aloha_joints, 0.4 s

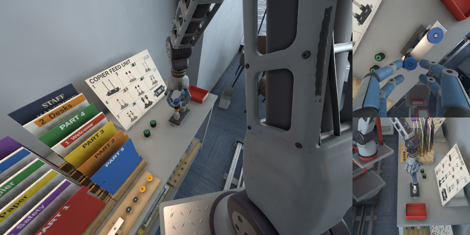R joints -10 25 112 0 42 99, 794 91 152, 1 0 -100, 1 -100 0, 34, tips 19 -25 146, 18 25 146, -18 24 146, -18 -24 146. Torso joints 363. Head -9 47. Camera 307 177 574, 67 -11 -73, -16 -99 0
[-0.180, 0.436, 1.954, 0.003, 0.740, 1.735, 0.27, 0.019, -0.025, 0.146, 0.018, 0.025, 0.146, -0.018, 0.024, 0.146, -0.018, -0.024, 0.146, 0.363, -0.162, 0.825]

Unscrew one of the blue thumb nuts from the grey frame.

[-0.195, 0.441, 1.950, -0.002, 0.740, 2.157, 0.19, 0.019, -0.023, 0.146, 0.018, 0.018, 0.146, -0.018, 0.018, 0.146, -0.018, -0.018, 0.146, 0.363, -0.164, 0.824]
